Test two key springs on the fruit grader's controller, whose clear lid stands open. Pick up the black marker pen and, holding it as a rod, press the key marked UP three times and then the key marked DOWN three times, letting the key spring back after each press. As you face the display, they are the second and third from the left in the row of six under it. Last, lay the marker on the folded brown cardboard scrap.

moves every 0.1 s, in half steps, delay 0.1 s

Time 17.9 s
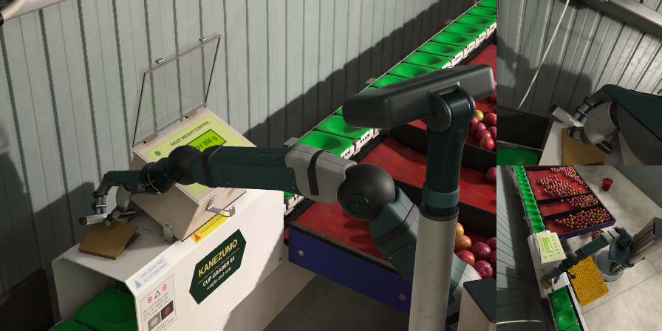C528 R425716607455589492436473572012t515534624i522560625m504560624e549674554

R480564544510488475500
R489552533507490481500
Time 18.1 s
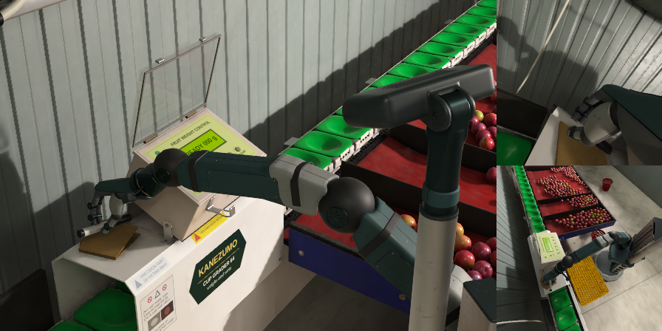C528 R423723611463593494431477569012t515534624i522560625m504560624e542683559

R494542524505492485500
R496528514504494489500
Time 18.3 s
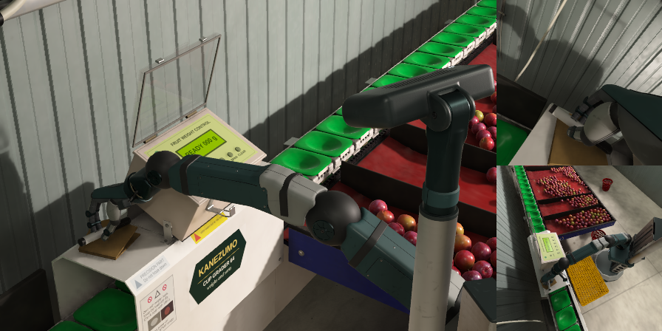C528 R421729616472596495426481565012t515534624i522560625m504560624e537691562

R498518507502496493500
R500508503502498496500
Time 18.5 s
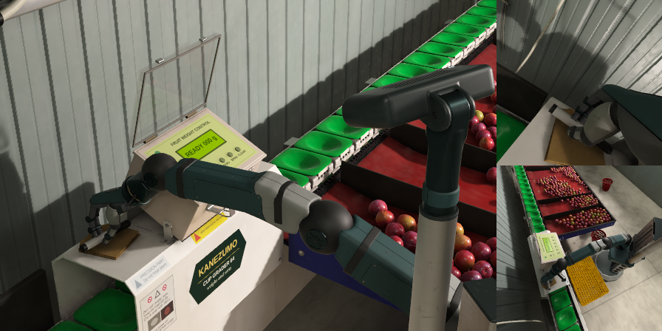C528 R421734618478597496423485562012t515534624i522560625m504560624e535697563

hold
R500502500
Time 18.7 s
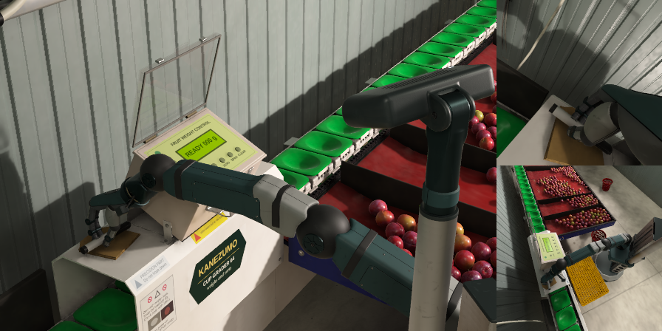C528 R421735618479598496422486561012t515534624i522560625m504560624e534699564

hold
hold
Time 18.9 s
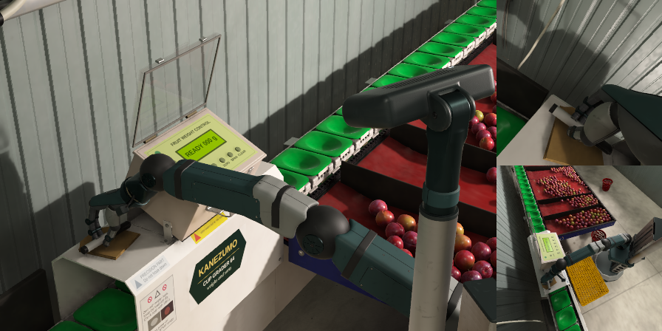C528 R421735618480598496422486561012t515534624i522560625m504560624e534699564

R500502500500500500500t502512496i499491497m500496498
Rt501504499i500497499m500499499
Rt500499500i500501500m500501500
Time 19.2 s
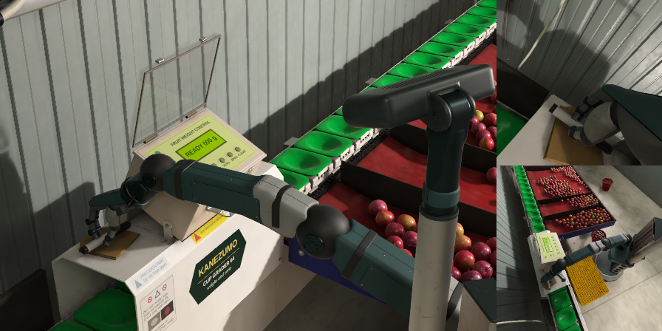C528 R421735618479598496422486561012t516534624i521560625m504561624e534699564

Rt500497500i500503500m500503500
Rt500494500i500504500m500504500
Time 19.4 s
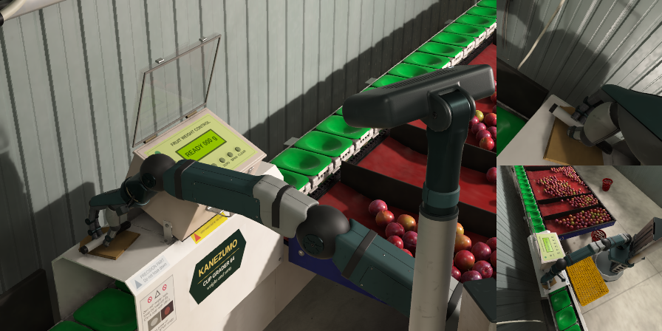C528 R421735618479598496422486561013t516534624i522562625m504562625e534699564

Rt500492500i500506500m500506500
Rt499490500i500505500
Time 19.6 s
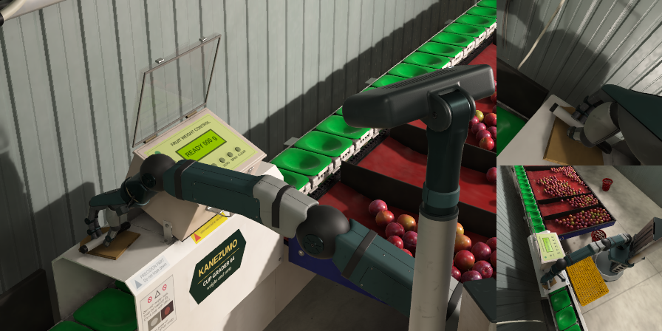C528 R421735618480598496422486561017t516533624i522564625m504564625e534699564

Rt499491501i500502500m500502500
R500498497t499492501
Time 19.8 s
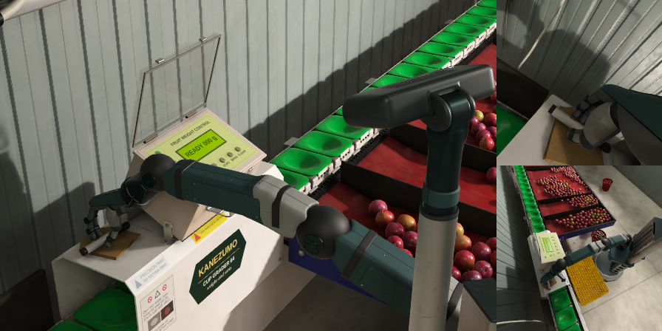C528 R421735618480598496422486561024t516529623i522568625m504568625e534699564

R501482492504496502500t499493502m500500501
R501464483510492502500t500486501i499507501m500507501
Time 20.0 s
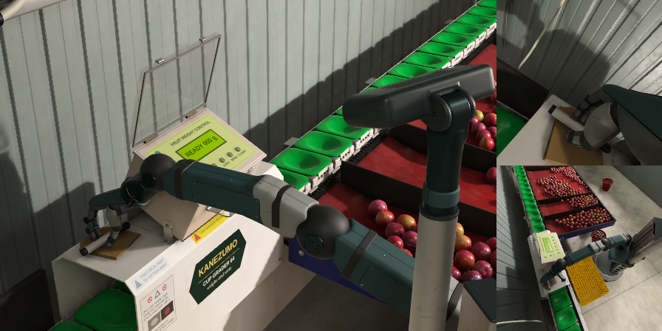C528 R421735618480598496422486561027t515526624i522568625m504568625e534699564

R506446468512488505500t500482500i499518501m500517501
R516442457514488507500t501488500i500516500m500516500
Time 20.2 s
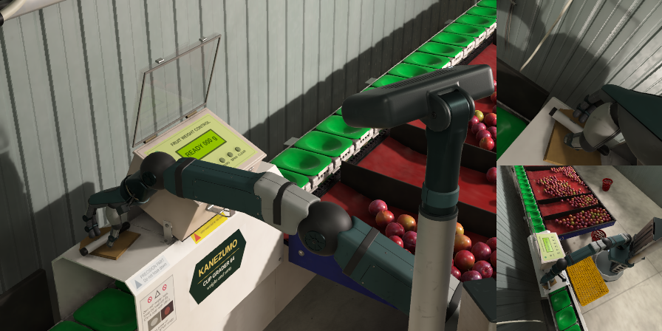C528 R421733617479598498421484559032t514522625i522568625m504568625e535695563

R533436468512492508500
R550436488512496508500
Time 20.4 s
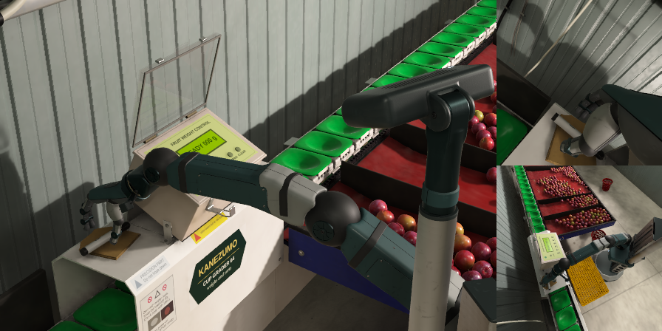C528 R422727614477597501419480555054t515511625i521580626m504579626e539687559

R553440497511498509500i500501500
R549444495509498508500
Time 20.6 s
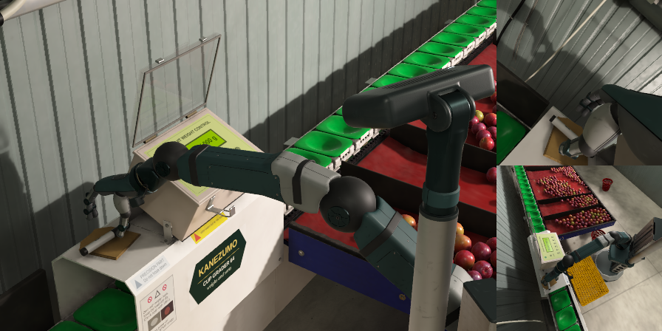C528 R427719611473596506418474551063t515508625i521585625m504585626e546678556

R541452496508500506500
R536462498507500505500
